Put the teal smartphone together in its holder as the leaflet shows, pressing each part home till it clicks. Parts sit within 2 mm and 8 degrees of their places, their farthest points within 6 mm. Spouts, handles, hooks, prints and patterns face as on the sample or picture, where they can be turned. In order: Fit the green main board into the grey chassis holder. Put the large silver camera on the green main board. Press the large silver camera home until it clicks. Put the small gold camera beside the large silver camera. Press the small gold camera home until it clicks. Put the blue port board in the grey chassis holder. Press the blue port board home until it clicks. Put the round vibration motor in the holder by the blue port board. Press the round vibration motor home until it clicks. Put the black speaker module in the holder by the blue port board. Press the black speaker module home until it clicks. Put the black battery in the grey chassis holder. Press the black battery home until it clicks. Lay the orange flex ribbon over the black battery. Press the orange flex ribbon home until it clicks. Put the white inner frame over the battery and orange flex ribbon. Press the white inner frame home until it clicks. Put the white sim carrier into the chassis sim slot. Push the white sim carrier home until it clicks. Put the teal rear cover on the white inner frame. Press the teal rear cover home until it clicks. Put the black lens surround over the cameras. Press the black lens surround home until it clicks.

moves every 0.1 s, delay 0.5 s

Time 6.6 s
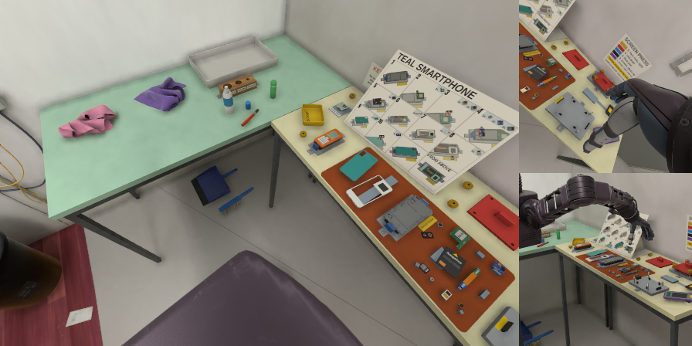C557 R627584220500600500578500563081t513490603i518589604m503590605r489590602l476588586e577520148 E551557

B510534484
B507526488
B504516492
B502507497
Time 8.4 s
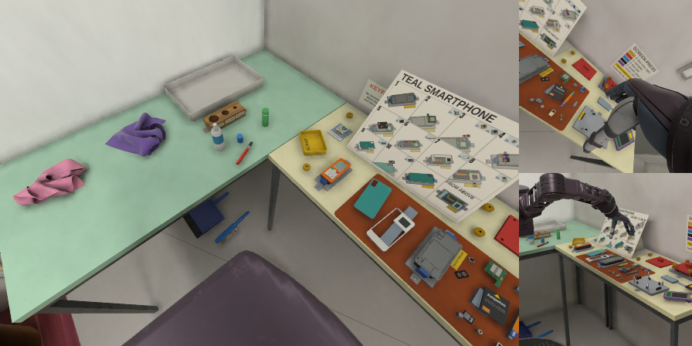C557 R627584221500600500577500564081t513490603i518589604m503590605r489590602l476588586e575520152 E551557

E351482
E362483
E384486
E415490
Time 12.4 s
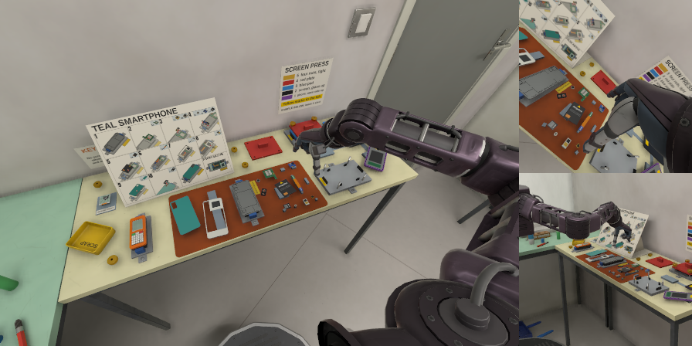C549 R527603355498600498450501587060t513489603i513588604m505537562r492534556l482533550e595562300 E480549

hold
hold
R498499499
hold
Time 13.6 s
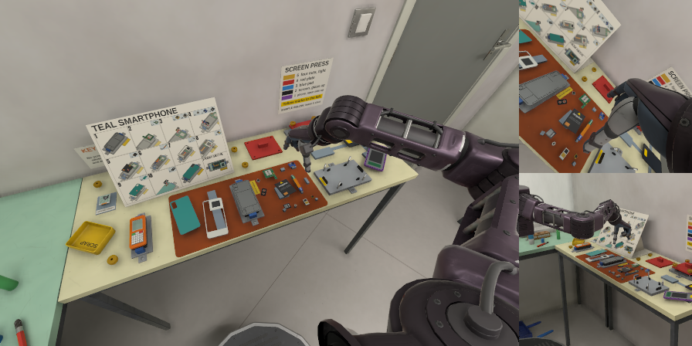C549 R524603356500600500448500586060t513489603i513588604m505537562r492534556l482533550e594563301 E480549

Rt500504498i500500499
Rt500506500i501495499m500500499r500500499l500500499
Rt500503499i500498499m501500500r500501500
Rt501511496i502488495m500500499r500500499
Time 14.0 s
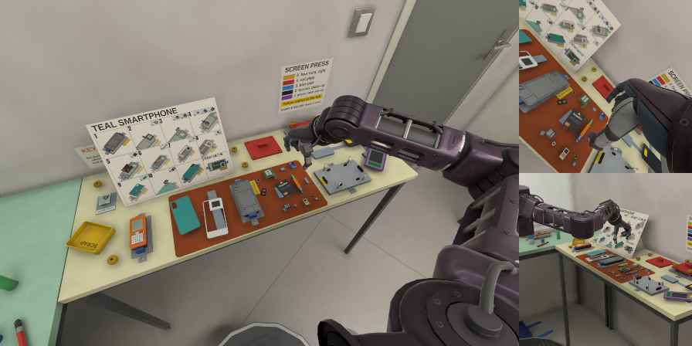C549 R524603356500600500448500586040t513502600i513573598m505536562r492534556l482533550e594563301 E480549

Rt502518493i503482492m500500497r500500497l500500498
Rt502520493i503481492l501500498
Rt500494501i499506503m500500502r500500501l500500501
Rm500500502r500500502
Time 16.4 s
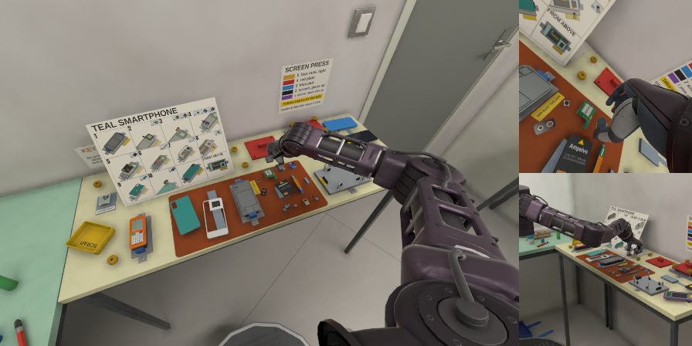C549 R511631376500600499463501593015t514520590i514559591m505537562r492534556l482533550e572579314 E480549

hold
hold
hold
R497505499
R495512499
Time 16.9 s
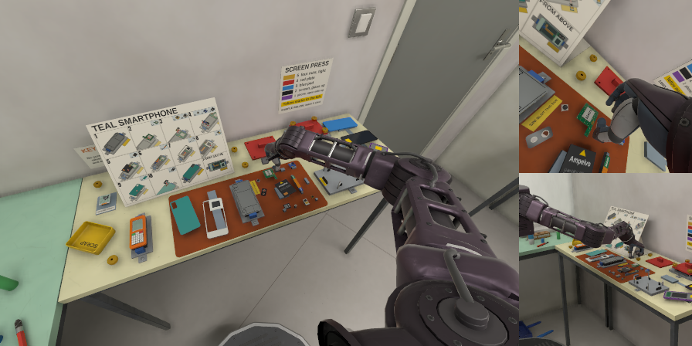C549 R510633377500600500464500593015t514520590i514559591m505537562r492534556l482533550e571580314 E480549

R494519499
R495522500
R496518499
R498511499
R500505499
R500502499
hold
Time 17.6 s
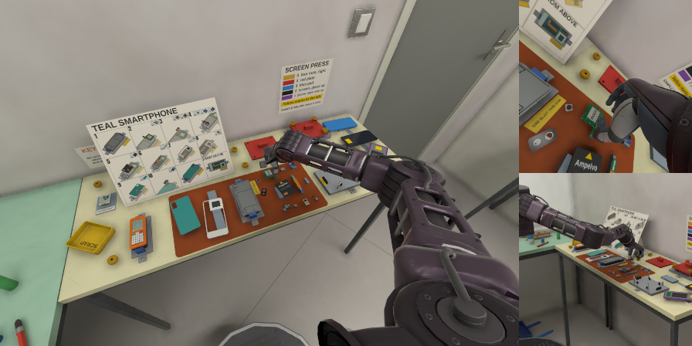C549 R509638377500600500464500593015t514520590i514559591m505537562r492534556l482533550e569582314 E480549

hold
Rt501505500i501495500
hold
hold
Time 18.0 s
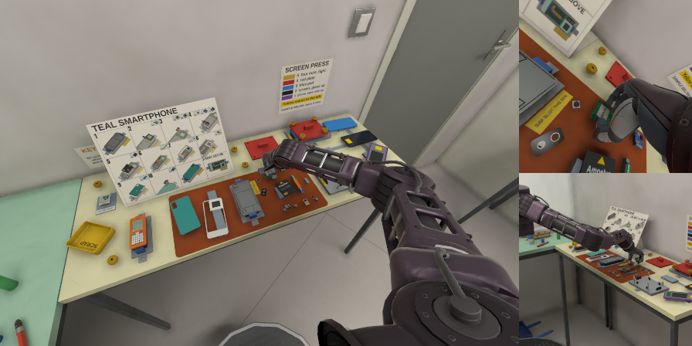C549 R508644378500600500464500593015t514520590i514559591m505537562r492534556l482533550e567585314 E480549

Ri500495500
Rt500498499i500499499r500500499
Rt500500499i500497499m500500498r500500498l500500498
Rm500500497r500500497
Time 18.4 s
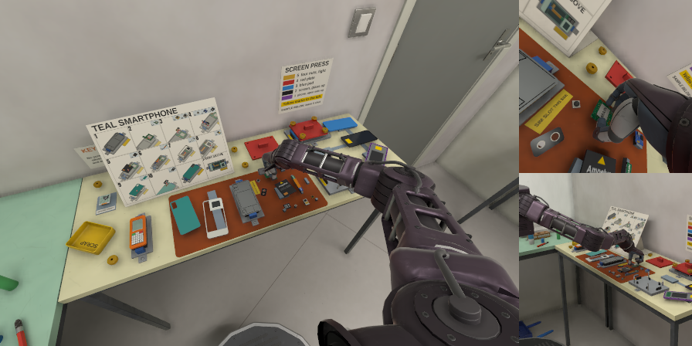C549 R508644377500600500464500593013t514522591i514557591m505536562r492534556l482533550e567585314 E480549

Rt500503499i500497499
Rm500500497r500500498l500500498
Rm500500497r500500498
Rl500500498
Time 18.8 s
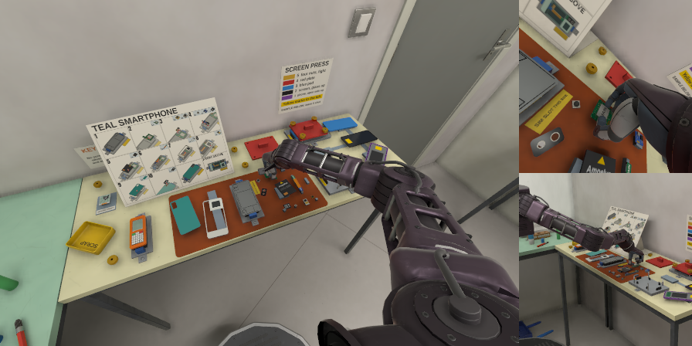C549 R508644378500600500464500593010t515523591i515554591m505536562r492534556l482533550e567585314 E480549

R499499499r500501498l500501498
R499496499
R499490499500501500500
R498482498500503500500
R497476496500507500500
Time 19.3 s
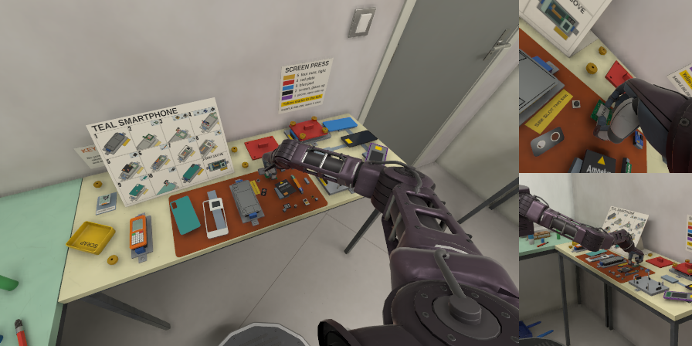C549 R508644377500600500464500593010t515523590i515554591m505537558r492534552l482533547e567585314 E480549

R492480493500517500500
R488489489500527500500
R484496486500533500500e476508507
R482498486500533500500e473493514
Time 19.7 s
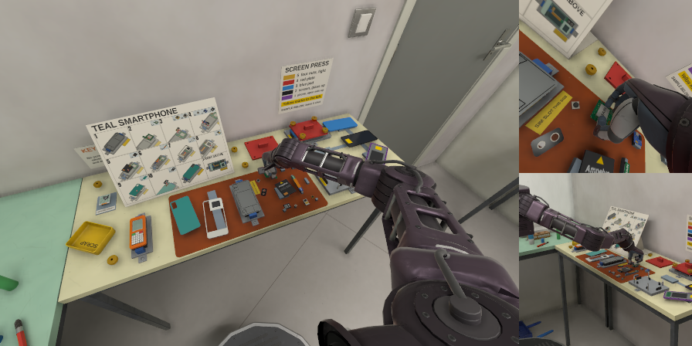C549 R508642377500600500464500593010t515523591i515554591m505537557r492535551l482534546e568585314 E480549

R483499488500529500500e472468523
R488499490500525499500e471451526
R492499491500523499500e469449522
R490500489499526500500e459453517
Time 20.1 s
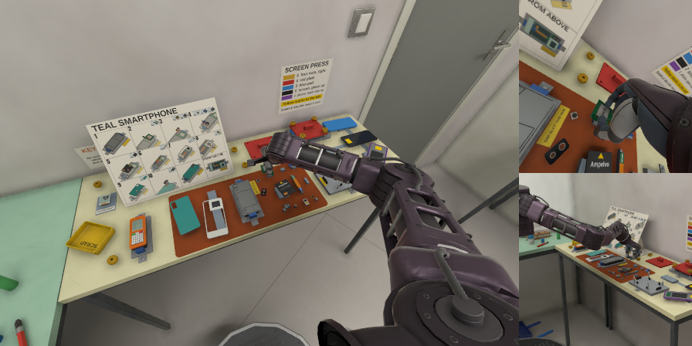C549 R504635374500600500493500600010t515523591i515554591m505537557r492535550l482534546e563585316 E480549

R487500487499531500500e447455512
R486498487500535499500e440465506
R485498486500536499500e443474499
R485499486500534500500e449484495
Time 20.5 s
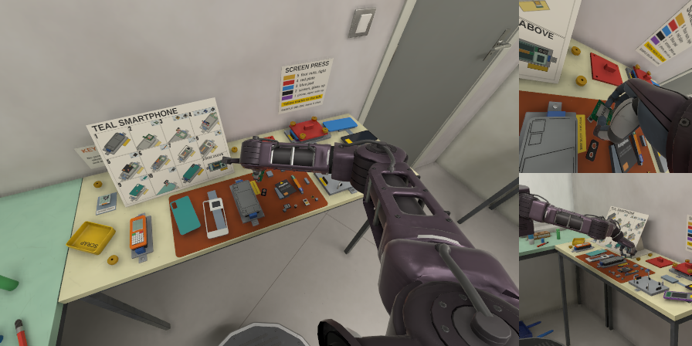C549 R498635370500600500528500596010t515523591i515554591m505537557r492535550l482534546e554574323 E480549

R486500487500530500500
R489504489499522500500
R493508492499514500500e477504495
R496506496
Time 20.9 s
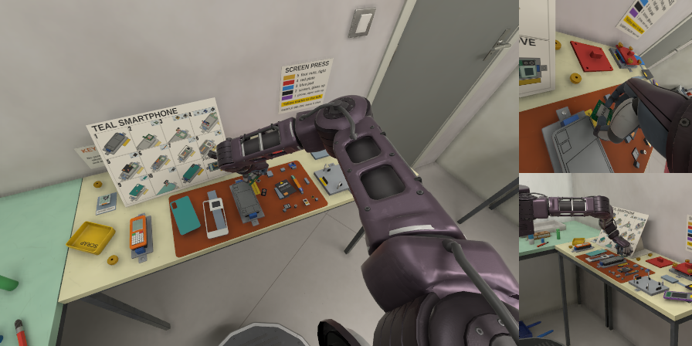C549 R494635365500600500566500575010t515523591i515554591m505537557r492535550l482534546e534556328 E480549

R498501498500502500500
hold
hold
hold
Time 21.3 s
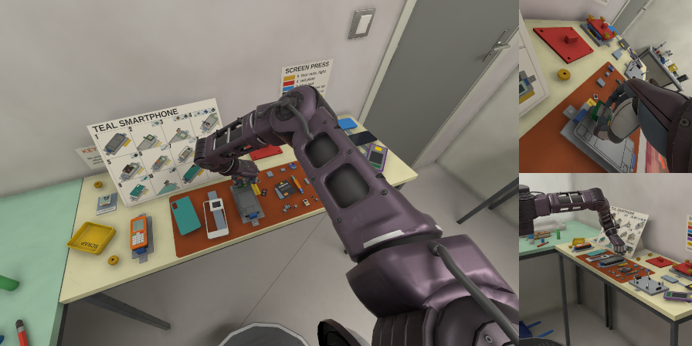C549 R489636361500600500591500541010t515523591i515554591m505537557r492535550l482534546e517553326 E480549

R499503499
R499506500
R499506500
R500504499
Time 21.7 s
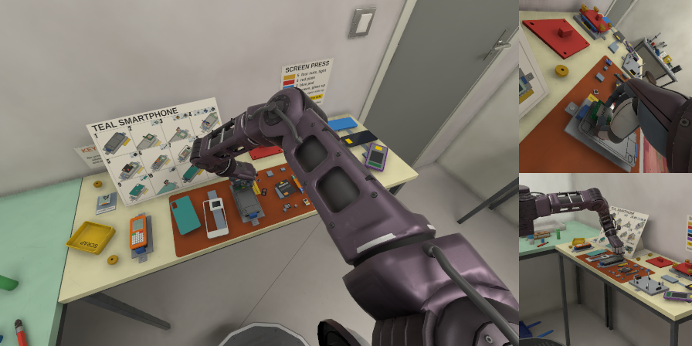C549 R488637360500600500593500535010t515523591i515554591m505537557r492535550l482534546e513553325 E480549

R500502498
R500501499
hold
hold
hold
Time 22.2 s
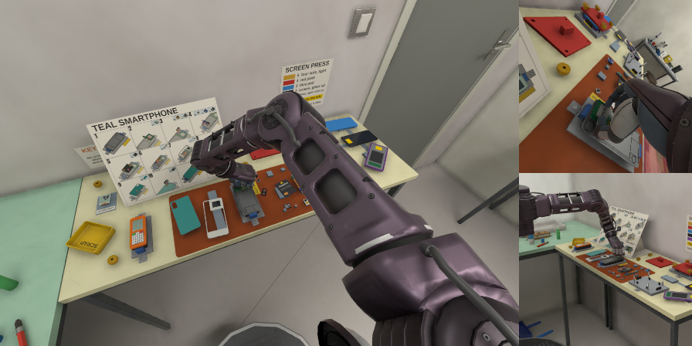C549 R488639360500600500593500536010t515523591i515554591m505537557r492535550l482534546e513555324 E480549

hold
R500499499500501499500
hold
hold
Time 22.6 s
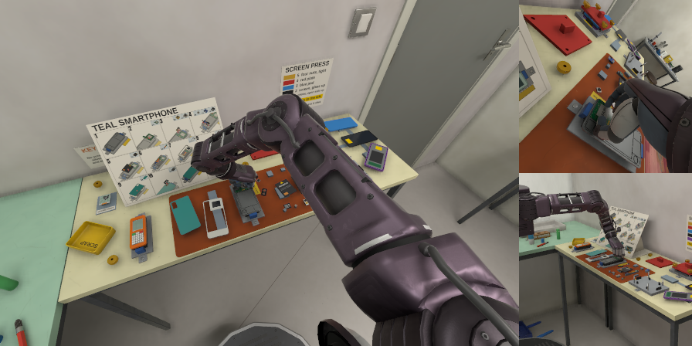C549 R488639360500600500593500536010t515523591i515554591m505537557r492535550l482534546e513556324 E480549

hold
hold
hold
R499503499
R499507498
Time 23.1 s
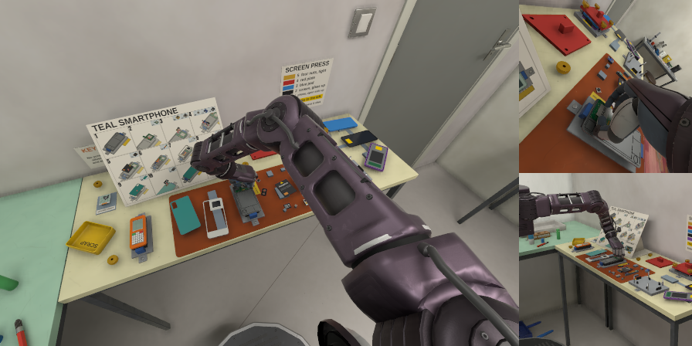C549 R488639360501600500594500535010t515523591i515554591m505537557r492535550l482534546e512556324 E480549

R500510498
R500512499
R500512499500500500500
hold
hold
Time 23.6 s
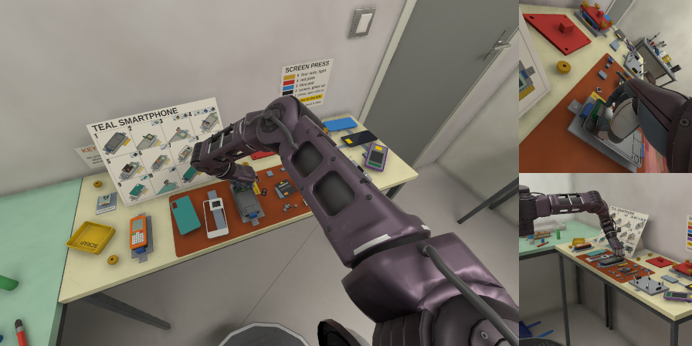C549 R488640360501600500594499535010t515523590i515555591m505537557r492535550l482534546e512556324 E480549

R501507499i500496501
R501503499t500501500i500499500
R501499499t500499500i500501500
R500496499t500497501i500503500
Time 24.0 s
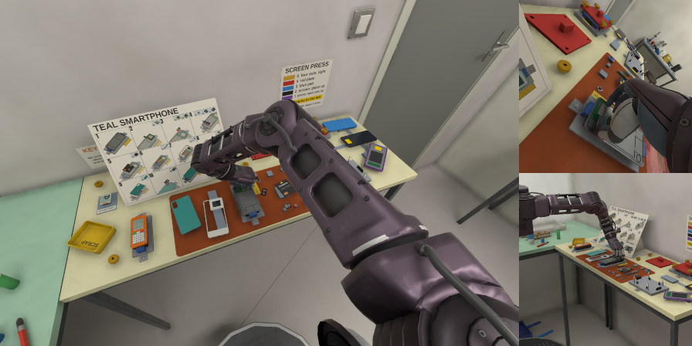C548 R487641361500600501594499535010t515524589i515556590m505537557r492535550l482534546e512558325 E480549

R500495499
R500495499t499497500m500500501r500500501l500500501
R500495499t499498500i499502501m500500503r500500502l500499502
R500493499t499498500m500500504r500499504l500499503
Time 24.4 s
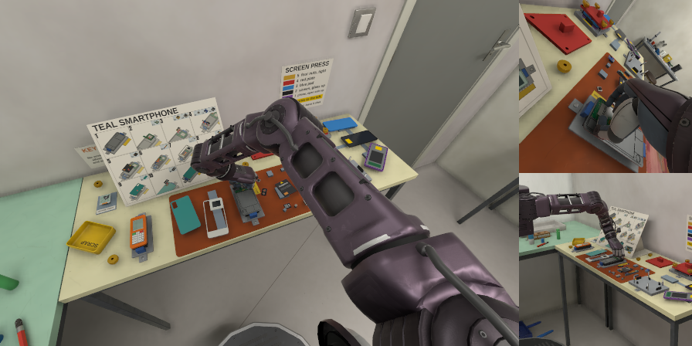C549 R488640360500600500594500535010t515523589i515556590m505537557r492535550l482534546e512557324 E480549

R500492499m500500504e499491500
R500493499l501499502
R499495498i500501500r500500502l500500501
Rl500500501
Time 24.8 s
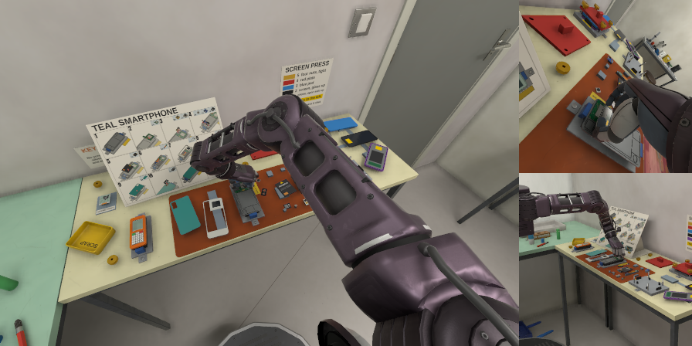C549 R488639360500600500594500535015t514520590i514558590m505536558r492534551l482534546e513555324 E480549

Rl500500501
hold
Rt501505500i501496500
R501497501500497500500
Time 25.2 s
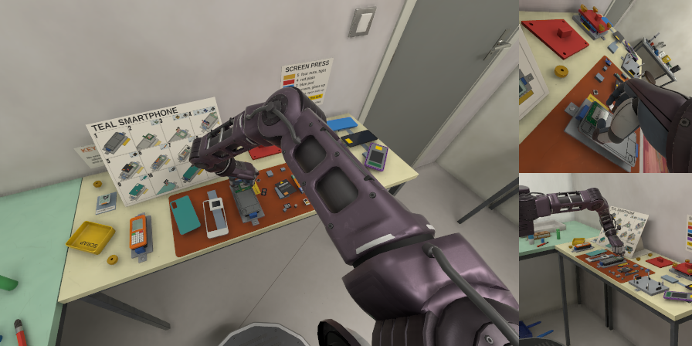C549 R488636360500600500594500535017t514519590i514560591m505536562r492534554l482533549e513553324 E480549

R504495503500492500500i500496500
R510496506500484500500i500496500
R515497508500477500500
R519499511500471500500i500500501
R520499512500468500500i501498500r500500499l500500499e537489505
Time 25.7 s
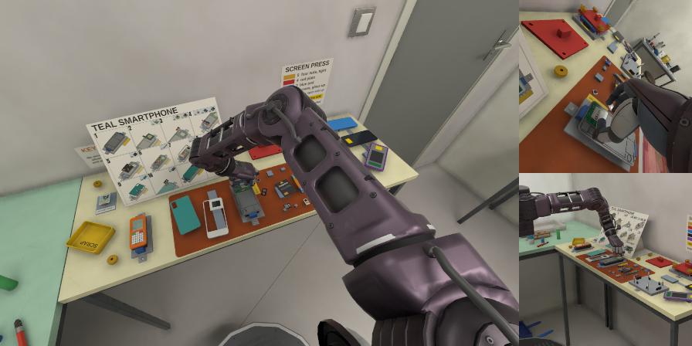C549 R488636360500600500594500535014t514520590i514559591m505536562r492534556l482533550e513552324 E480549

R519500511500469500500t500501500i500499500r499500500l501500500e542499505
R517501510500473501500i500497499r500500499e543504503
R512504507500481500500i499500500r500500501l500500501e532508501
R506505503501489500500i500501500e519508500
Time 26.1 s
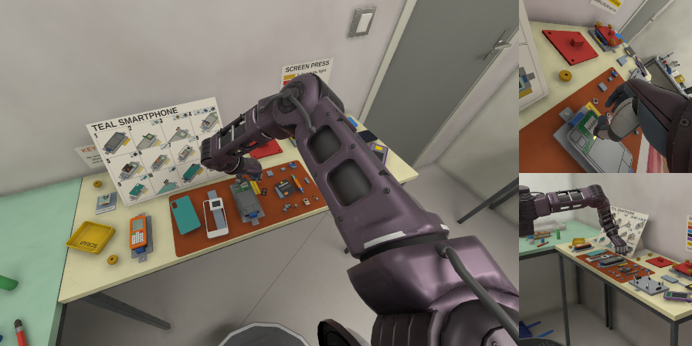C549 R494635364500600500578500563009t515524590i515555591m505536562r492534556l482533550e522547327 E480549

R502504501
R500501500500499500500
Rr500500499
R500499499
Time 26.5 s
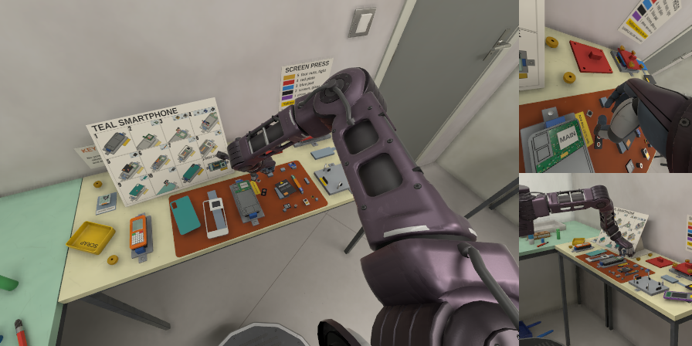C549 R501636368500600500548500588008t515525590i515553591m505536562r492534555l482533550e537548328 E480549

hold
hold
hold
R497505500
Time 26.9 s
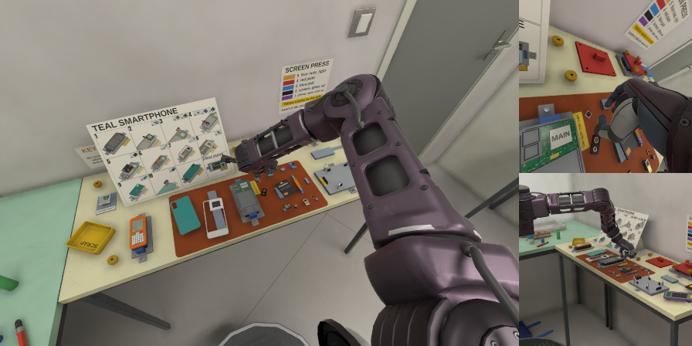C549 R501637369500600500544500590008t515525590i515554591m505536562r492534556l482533550e539550328 E480549

R495512501
R494518502
R494520502e503532499
R496517500
R500512500
hold
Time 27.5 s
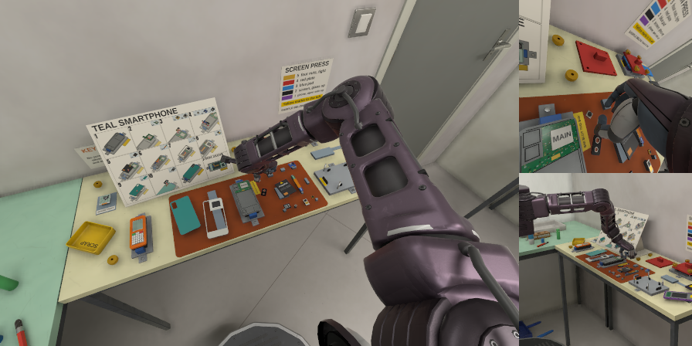C549 R501638369500600500545500589008t515525590i515554591m505536562r492534555l482533550e539550328 E480549

R499501499
hold
hold
hold
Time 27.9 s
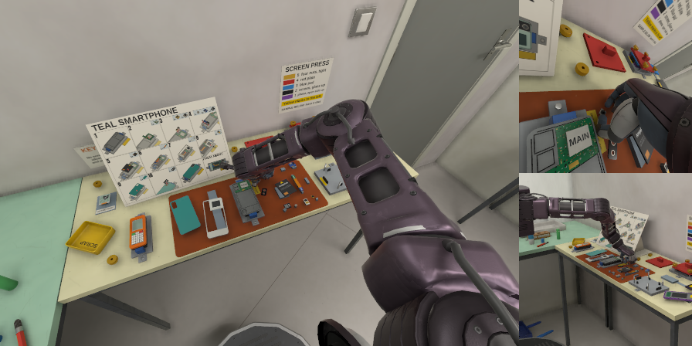C549 R499646370500600500545500589008t515525590i515554591m505536562r492534555l482533550e538560328 E480549

R500501499i500500501
Rt500500501i499500502
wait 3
Rt500504500i500495501
hold
Ri501495500
R499502498500499500500t500502500i501495500
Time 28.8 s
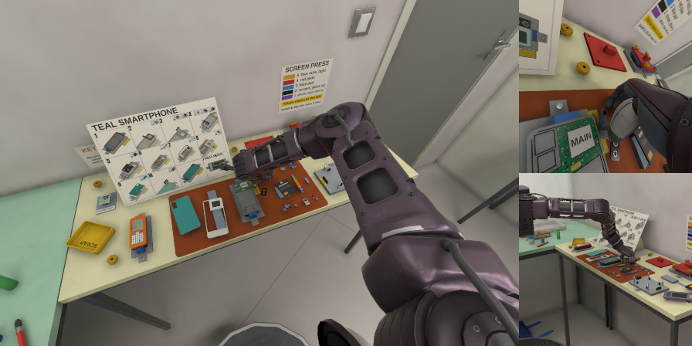C549 R499646370500600500545500589008t515525591i515554591m505536562r492534555l482533550e538561328 E480549

Rt500497500i500499500
Rt500500499i500498499m500500499r500500499l500500499
Rm500500498r500500498l501500498
Rt500503499i500497499m500500497r500500497
Ri500498500l501500498
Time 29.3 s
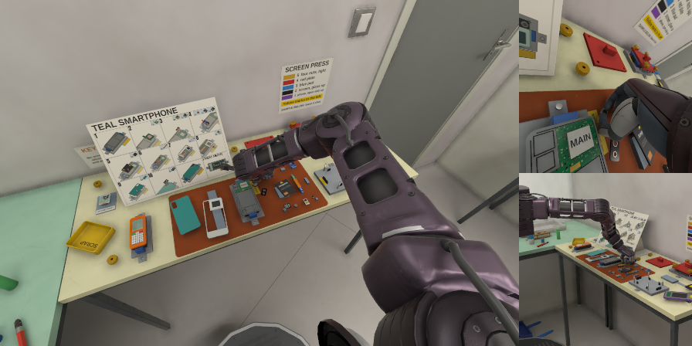C549 R499646371500600500545500589002t515528591i515550592m505536562r492534555l482533550e538561328 E480549

Rt501502499m500500497r500500498l500500498
hold
hold
R500498498i500497500r500501499l500501499
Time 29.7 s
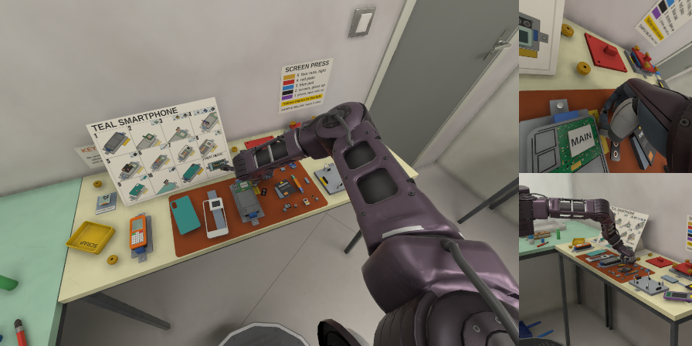C549 R499646370500600500544500590002t514527590i515548591m505536561r492534554l482533549e538561328 E480549

R500493498
R500485499
R499478499500499500500t500503499i501497498r500501499l500500499
R493475496500492500500
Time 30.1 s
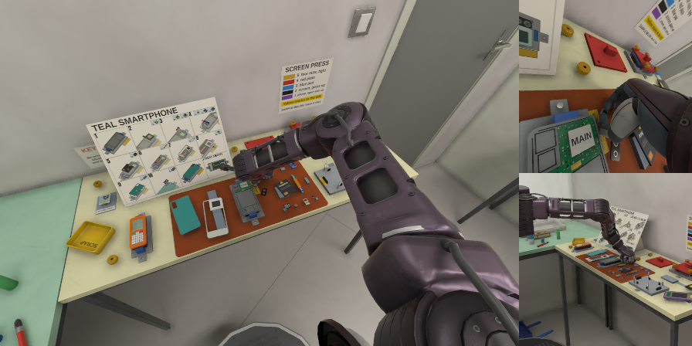C549 R499646370500600501544500590002t515527590i515548591m505537557r492533552l482533547e538561328 E480549

R486476492500484500500
R480485489500476500500
R476494487500471500500
R474498486500468500500
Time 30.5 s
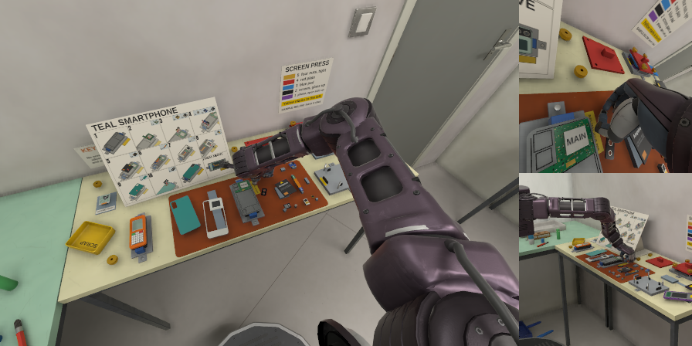C549 R499642370500600500544500590002t515527590i515548592m505536557r492534551l482534546e539559328 E480549

R474500486500469500500
R476501488500471500500
R480502490500476500500
R487504493500484500500
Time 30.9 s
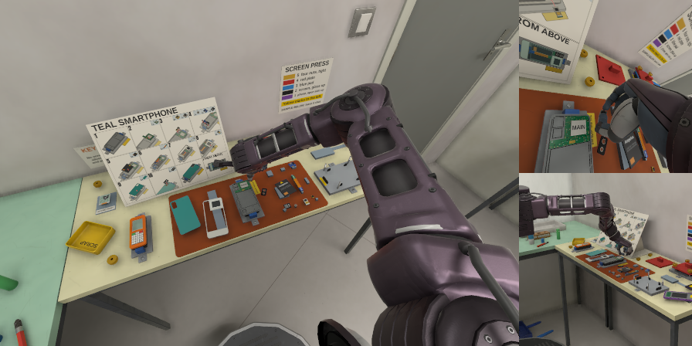C549 R493635367500600500519500598002t515527590i516547592m505536557r492535550l482533546e542553328 E480549

R493507495500491500500
R497506497e506515499
R499502498500499501500
hold
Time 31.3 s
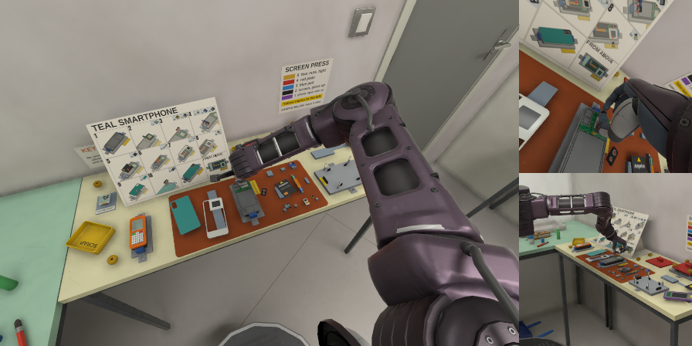C549 R482635362500600500472500596002t515527590i516547592m505536557r492535550l482533546e543552328 E480549

R499499499
hold
hold
hold
